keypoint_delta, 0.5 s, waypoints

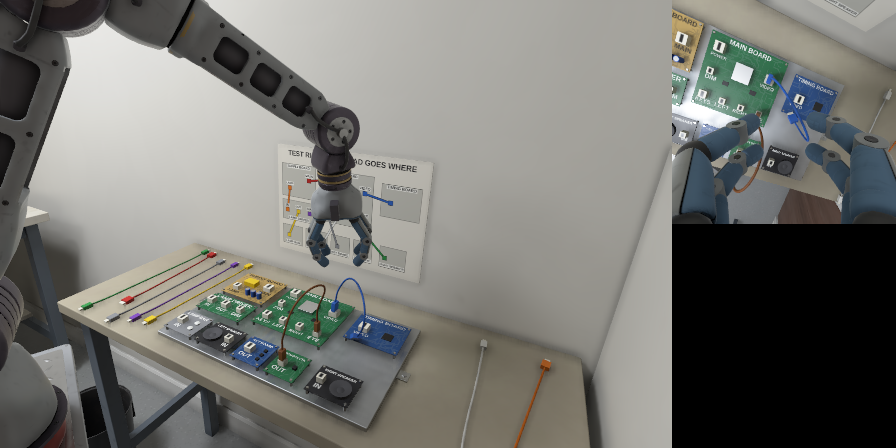R 20 318 675, 11 98 15, 99 -10 -9, 46, tips 18 -31 146, 18 31 146, -18 31 147, -18 -31 147. Base. Camera 531, 1 35 94, 100 -3 0

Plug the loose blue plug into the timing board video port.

R501502478518477579459516472t500500500i500501500m500500500r500500500 B500500500
